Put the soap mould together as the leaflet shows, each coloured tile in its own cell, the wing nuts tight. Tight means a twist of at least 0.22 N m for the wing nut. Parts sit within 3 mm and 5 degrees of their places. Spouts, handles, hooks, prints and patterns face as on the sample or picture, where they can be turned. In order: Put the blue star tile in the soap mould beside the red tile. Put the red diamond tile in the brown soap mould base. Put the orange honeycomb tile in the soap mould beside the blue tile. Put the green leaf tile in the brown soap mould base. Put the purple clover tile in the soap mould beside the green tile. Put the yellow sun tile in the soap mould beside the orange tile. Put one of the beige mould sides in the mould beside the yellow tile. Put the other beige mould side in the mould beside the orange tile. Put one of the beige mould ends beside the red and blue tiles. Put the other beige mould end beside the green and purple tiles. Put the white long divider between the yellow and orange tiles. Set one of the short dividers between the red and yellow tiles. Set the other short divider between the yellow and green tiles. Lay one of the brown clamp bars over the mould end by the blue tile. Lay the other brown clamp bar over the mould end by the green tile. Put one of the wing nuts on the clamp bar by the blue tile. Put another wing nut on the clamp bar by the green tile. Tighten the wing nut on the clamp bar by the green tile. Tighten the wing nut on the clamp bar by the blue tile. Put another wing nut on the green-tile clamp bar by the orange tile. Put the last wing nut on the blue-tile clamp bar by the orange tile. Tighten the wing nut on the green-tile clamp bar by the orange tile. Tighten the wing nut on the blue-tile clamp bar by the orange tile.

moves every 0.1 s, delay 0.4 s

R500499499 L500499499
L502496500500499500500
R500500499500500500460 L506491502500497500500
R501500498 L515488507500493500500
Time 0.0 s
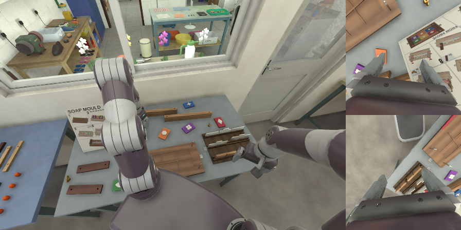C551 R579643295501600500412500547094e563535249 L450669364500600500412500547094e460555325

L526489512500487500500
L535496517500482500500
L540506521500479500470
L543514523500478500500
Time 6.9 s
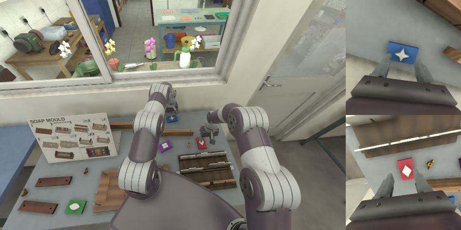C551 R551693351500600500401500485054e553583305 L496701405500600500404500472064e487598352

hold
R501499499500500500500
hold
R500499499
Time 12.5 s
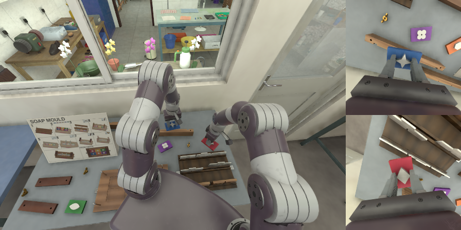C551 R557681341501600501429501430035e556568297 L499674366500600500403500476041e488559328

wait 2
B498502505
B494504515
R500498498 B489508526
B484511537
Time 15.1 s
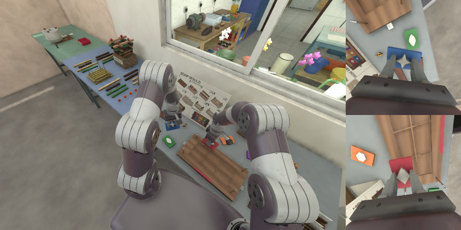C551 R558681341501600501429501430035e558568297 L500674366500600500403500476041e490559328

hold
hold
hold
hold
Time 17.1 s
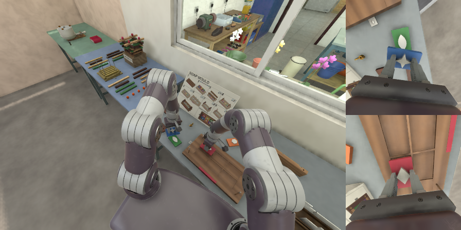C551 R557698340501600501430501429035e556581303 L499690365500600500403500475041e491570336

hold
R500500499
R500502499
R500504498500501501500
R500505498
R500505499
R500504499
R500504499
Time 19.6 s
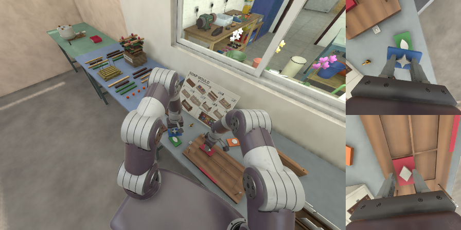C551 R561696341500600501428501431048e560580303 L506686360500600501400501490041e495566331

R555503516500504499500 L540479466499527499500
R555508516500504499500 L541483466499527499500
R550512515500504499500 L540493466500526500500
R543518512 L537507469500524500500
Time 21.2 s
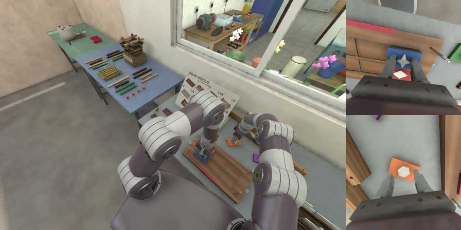C551 R606701355500600501421501439054e585599305 L545698329501600500429500571041e525576314

hold
hold
R498499500 L499500500
hold
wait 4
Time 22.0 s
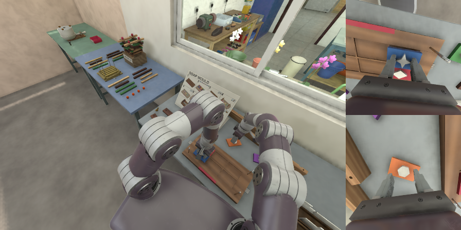C551 R606701356500600501421500439054e585599305 L545699329501600500429500570041e525576314

hold
R500502499 L499500499
R500506499 L499502499
R500511498 L500505499
R499513498 L500506499501501500500
R499511498 L499507499
R499506499 L499506499
R499503499 L499504499
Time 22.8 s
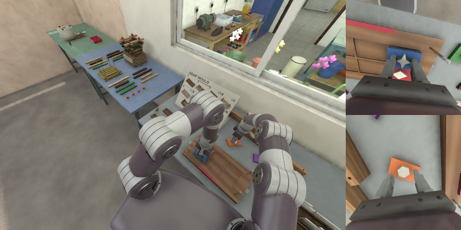C551 R606704355500600501421501439054e585601306 L545700329501600500429500570041e525577314

hold
L499500499
R499498499500500500460
R499498499500500500460
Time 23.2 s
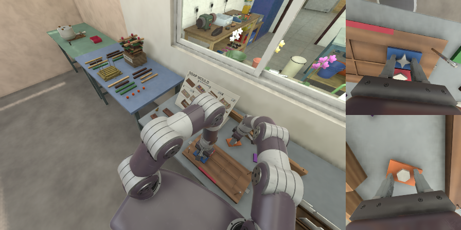C551 R606707355500600501421500439054e585604306 L545702329501600501430500571041e526579315

R500499499500500500460
R500499499500500500490
R499499499500500500490
R499499499500500500490
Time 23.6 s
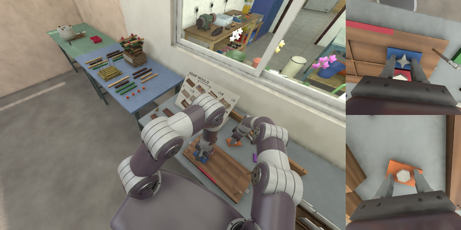C551 R606708355500600501421500439032e585604306 L545703329501600501430500571041e526579315

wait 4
L499500500500500500516
hold
hold
hold
R498496499 L499496499
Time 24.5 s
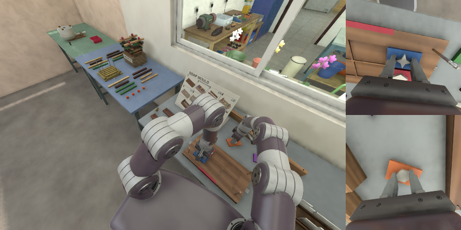C551 R606708355500600500421500439032e585604306 L545703329501600501430500571041e526579315

R497490497500501500500 L499490499500499500500
R492482492500504500500 L498480500500498500500
R484474485500509500500 L495467503500495500500
R475473476500514500500 L488461507500489500500
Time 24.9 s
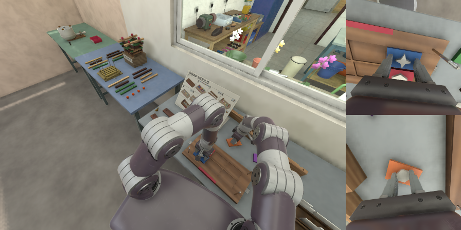C551 R606707355500600500421500439032e585604306 L545703329501600501430500571057e526579315

R468478468499518500500 L480462512500482500500
R463486464499521500500 L473471518500475500500
R461492462499523500500 L468482523500469500500
R460496462499523501500 L464494525499466500497
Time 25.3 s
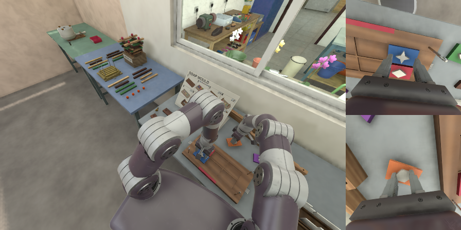C551 R602700351500600501416501446032e582590303 L543693329501600501426500567057e520569313

R460499461499524501500 L463503525499464501500
R461500461500523501500 L463510525500465501500
R460501460500523500500 L463514526501464501500
R463502463499522500500 L462517525501464500500
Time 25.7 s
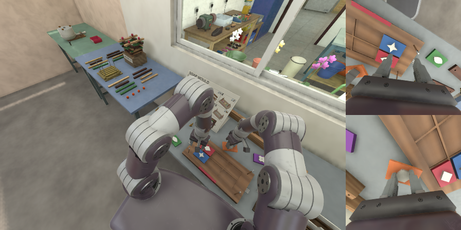C551 R587695337501600501403501474032e575578299 L533683338501600501407501536057e510562317

R467505468499520501500 L463519525501465500500
R475507475500515501500 L466523523501467501500
R485507485500509500500 L472526519500472501500
R494505493500504500500 L480523513501481500500
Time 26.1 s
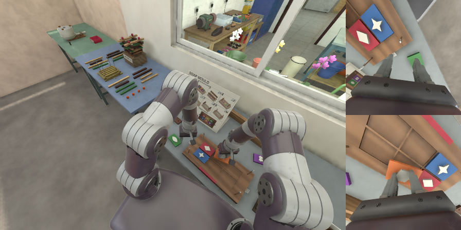C551 R570696320501600501401501510032e565572296 L516688349501600500402501480054e502566327

R498502497 L489517507501490500500
L496509503501495501500
L499503499
L500500499
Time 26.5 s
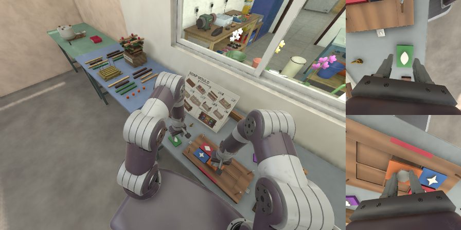C551 R563698313501600501403500525032e561573296 L505697357501600500416501446054e496575336

hold
R500499499
hold
hold
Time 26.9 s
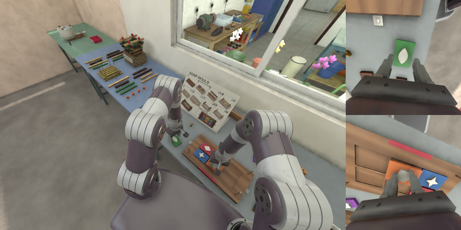C551 R562699313500600501403500525032e561573296 L503700358500600501420501441054e495577337

hold
hold
R501500499
hold
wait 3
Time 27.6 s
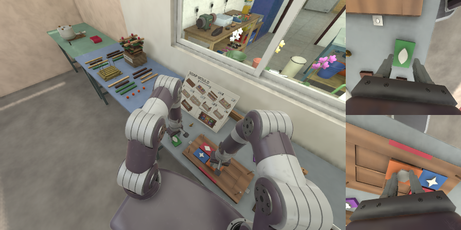C551 R563699313500600501403500525032e561573296 L503701358500600501420501441054e496577337

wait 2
R500500499 L500502499
R500501499 L501506499
R500503499 L501511499500500499500
R499505499500501501500 L501514499
R499506499 L500511499
R500505499 L500506499
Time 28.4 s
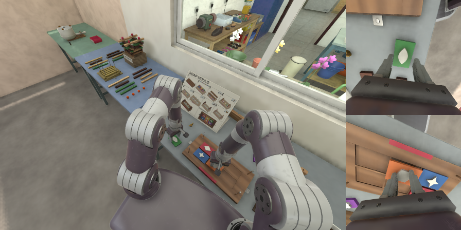C551 R563699313500600501403500525032e561573296 L503701358500600501420501441054e496578338

R500504499
R500504499 L500500498500500500460
L500500498500501500460
R500501499 L500500499500501500460
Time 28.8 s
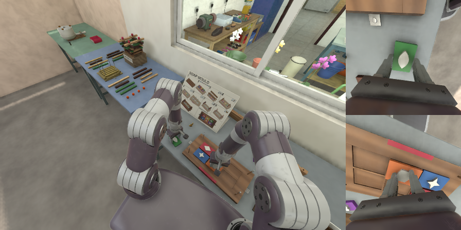C551 R562701313500600501404499526032e561576297 L503706358501600501419501441054e496582339

L500499499500500500473
hold
hold
hold
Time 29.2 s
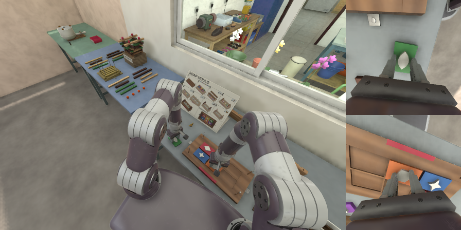C551 R562703313500600501404499526032e561577298 L503707358501600501419501441026e496583340

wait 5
R500500499500500500516
hold
hold
hold
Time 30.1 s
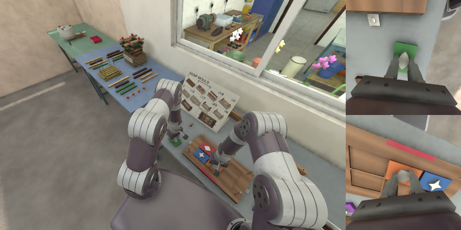C551 R562703313500600501404499526032e561577298 L503707358501600501419501441026e496583339

R500495499 L500495499
R501489499500499500500 L501489499
R506480500500497500500 L501477498
R513470500500493500500 L502463497
R524466502500487500500 L506452495
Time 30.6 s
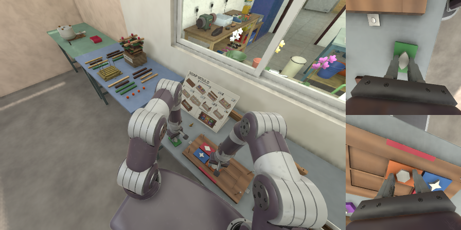C551 R562703313500600501404499526048e561577297 L503707358501600501419501441026e496582339

R536471504500480500500 L512450491
R546481505500475500500 L521454487500499500500
R552490507500472499500 L530462482500498500500
R555498508500471499506 L538475477499498500500
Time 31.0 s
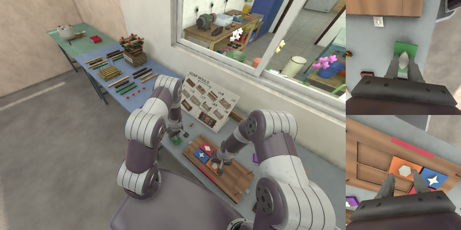C551 R566694313500600501402499519048e565567292 L504696358501600501419502441026e495570333

R556503508500470499500 L543487473499498500500
R556506507500470499500 L546497471499498500500
R556507507500470499500 L547503470499498500500
R555507507500470499500 L547507470499497499500
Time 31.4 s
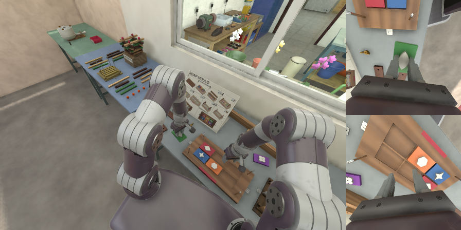C551 R585687316499600501401500483048e578566289 L514679352501600502420502440026e499559322

R555507508501470499500 L547509470
R554509508501470499500 L547510470500498499500
R555512508501470499500 L547510469500498499500
R550515507500473499500 L547509470500497499500
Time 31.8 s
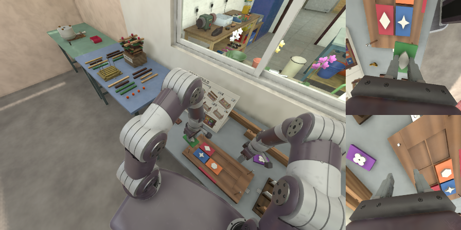C551 R608689320499600500417499444054e591572289 L532678341500600501422500437026e511560315

R542519506500477499500 L547509470499497499500
R529520504501484498500 L547510471499498499500
R516516502501491498500 L546511471499498499500
R506509501500496499500 L545512471500498499500
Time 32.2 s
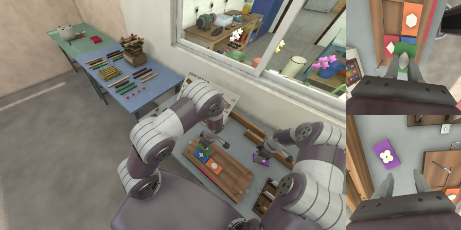C551 R630693323499600500447500415054e603584288 L552682329500600501424501435026e523566308

L545514471500497498500
L541518473
R499499500501500499500 L534522478499498499500
L524521484
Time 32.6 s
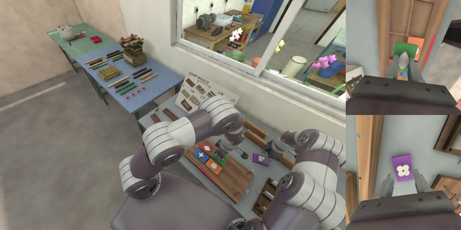C551 R641701324500600500465500406054e607593289 L571686317500600500427500432026e534574301

L514516491
R498499499 L505509496
L501503498
L499500499
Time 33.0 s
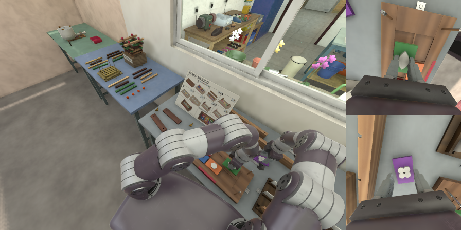C551 R641701325500600501466501406054e607593289 L587694308500600500429500430026e542586296

hold
hold
hold
hold
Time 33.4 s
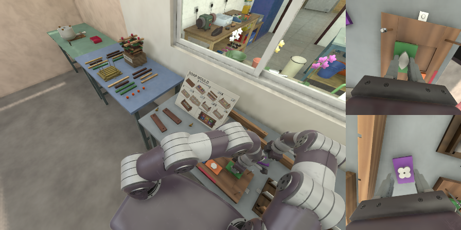C551 R641701325500600501466501406054e607593289 L590698306501600500429500430026e544589295

R497498501 L498499500
hold
L498499500
hold
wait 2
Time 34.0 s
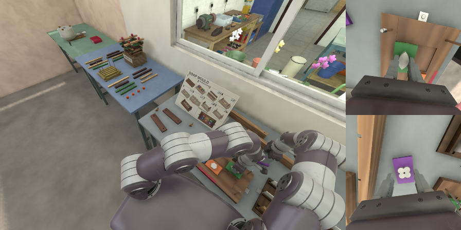C551 R641701325500600501466501406054e607593289 L589698306501600500429500430026e543589295

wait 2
R498502499 L498500500
R498506498500501500500 L498502500
R498511498500502500500 L498504500501500500500
R498513498 L498506500
R498511498500501500500 L498506500
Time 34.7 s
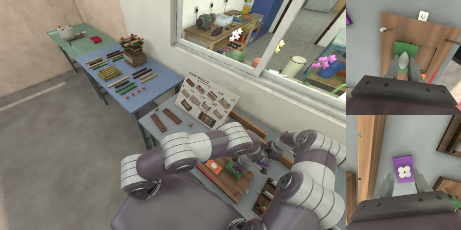C551 R641701325500600501466501406054e607593289 L589698307501600500429501430026e544589295

R498507498 L498506500
L498504499
L499502499
R498499500
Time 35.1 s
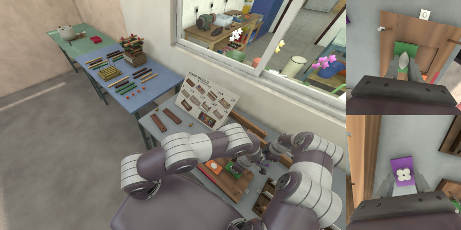C551 R640707324500600500464500407054e607597290 L589701307501600501429501430026e544591295

hold
R499499500500500500460
R499499500500500500460
R499499499500500500460
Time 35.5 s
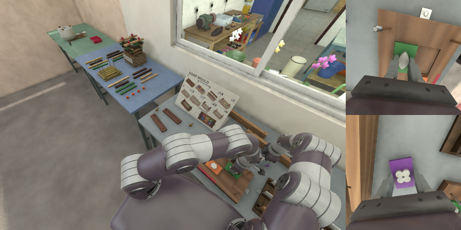C551 R640708324500600500464500407054e608598290 L589702307501600501429501430026e544592295

R499499499500500500490
R499499499500500500490
R499499500500500500490
hold
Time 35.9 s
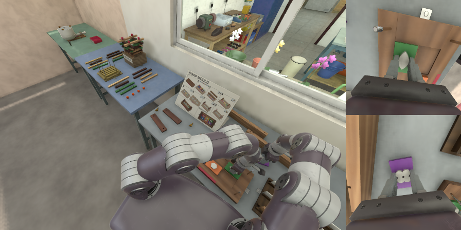C551 R640708324500600500464500407036e608598290 L589702307501600501429501430026e544592295

hold
R498499499
hold
hold
hold
L498499500500500500516
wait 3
R499495500 L498496500
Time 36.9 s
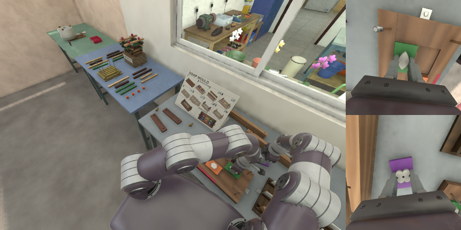C551 R640708324500600500464500407036e608598290 L589702307501600501429501430026e544592295

R498489499 L497490501
R496477498 L490482505500502500500
R493465497500501500500 L480474510500504500500
R486456495500503500500 L471469517500506500500
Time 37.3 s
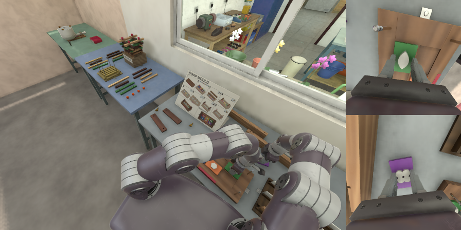C551 R640707324500600500464500407036e608598290 L589702307501600500429501430042e544592295

R479454491500504500500 L463468523500508500500
R471458487499505500500 L458471526500510500511
R464465483499506500500 L457474527500510501500
R459473481499508501500 L456476528500510501500
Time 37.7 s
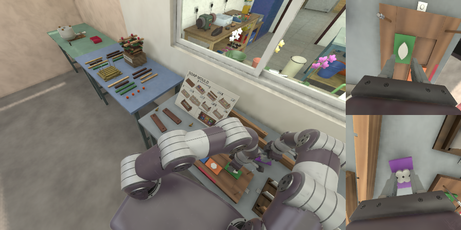C551 R636693323500600501461501408036e605586288 L580691312501600500424501435042e539581298

R455481479500509501500 L455478528500510501500
R453486478500509501500 L455478528500511501500
R451489477499509501500 L455477528500511501500
R450493478499509501500 L455477528500510501500
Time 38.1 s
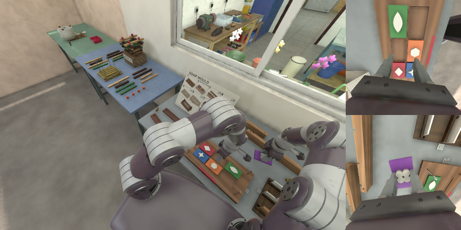C551 R625680317501600501454501411036e596568283 L565682322502600500417501445053e528568304

R450496478500509500500 L455478528501510501500
R452502478500509500500e478488498 L455478529501511501500e482491505
R454509478500509501500e481496504 L455477528500511501500e469484508
R459519480500508501500e485506510 L455477528500510500500e470485506
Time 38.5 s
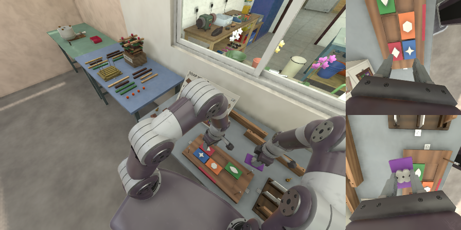C551 R605676308500600501443501418036e585558278 L548673333501600500409501458053e515558309

R465530484500507501500e490519518 L455478528500510500500e470487505
R474538487499505501500 L455478529500510501500e472489504
R484540493500503500500 L456477529501511501500e474490504
R492533496 L456477529501511501500
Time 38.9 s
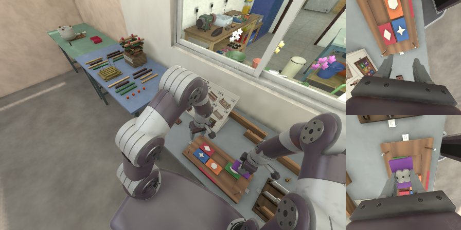C551 R587681300500600501433501426036e577557279 L530664345502600500404502472053e502552312

R496521497 L456477527500510501500
R498510498 L456477527500510501500
L455477527500510501500
R500500499 L455477529501511501500
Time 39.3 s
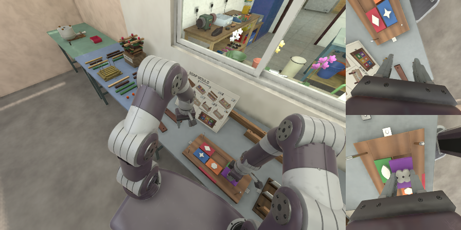C551 R579696296500600500430500429036e575569286 L511654357502600500401502487053e490547313

L456478529501511501500
L457479528500510501500
L458479526500509501500
L464482522501508501500
